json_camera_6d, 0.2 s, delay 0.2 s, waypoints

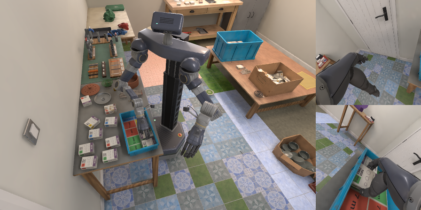R -86 211 1188, 4 78 62, 32 58 -75, 69, tips 15 4 124, 24 88 125, 7 88 125, -10 43 56, -22 42 51. L 155 221 888, -20 65 73, 39 -63 67, 96, tips 15 12 123, 21 -106 124, 4 -106 125, -13 -107 122, -28 -104 102. Base. Camera 1070, 1 -67 -74
{"right": {"position": [-0.086, 0.211, 1.188], "rotation": [0.947, -0.227, 0.228, 0.320, 0.578, -0.751], "gripper": 0.069, "thumb": [0.015, 0.004, 0.124], "index": [0.024, 0.088, 0.125], "middle": [0.007, 0.088, 0.125], "ring": [-0.010, 0.043, 0.056], "little": [-0.022, 0.042, 0.051]}, "left": {"position": [0.155, 0.221, 0.888], "rotation": [-0.899, -0.418, 0.133, 0.392, -0.631, 0.670], "gripper": 0.096, "thumb": [0.015, 0.012, 0.123], "index": [0.021, -0.106, 0.124], "middle": [0.004, -0.106, 0.125], "ring": [-0.013, -0.107, 0.122], "little": [-0.028, -0.104, 0.102]}, "base": [0.000, 0.000, 0.000]}

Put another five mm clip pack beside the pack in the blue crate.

{"right": {"position": [-0.086, 0.206, 1.182], "rotation": [0.947, -0.234, 0.222, 0.319, 0.575, -0.753], "gripper": 0.085, "thumb": [0.015, -0.005, 0.124], "index": [0.024, 0.098, 0.125], "middle": [0.006, 0.100, 0.125], "ring": [-0.010, 0.041, 0.060], "little": [-0.021, 0.040, 0.053]}, "left": {"position": [0.156, 0.222, 0.888], "rotation": [-0.899, -0.418, 0.133, 0.392, -0.630, 0.670], "gripper": 0.096, "thumb": [0.015, 0.012, 0.123], "index": [0.021, -0.106, 0.124], "middle": [0.004, -0.106, 0.125], "ring": [-0.013, -0.107, 0.122], "little": [-0.028, -0.104, 0.102]}, "base": [0.000, 0.000, 0.000]}
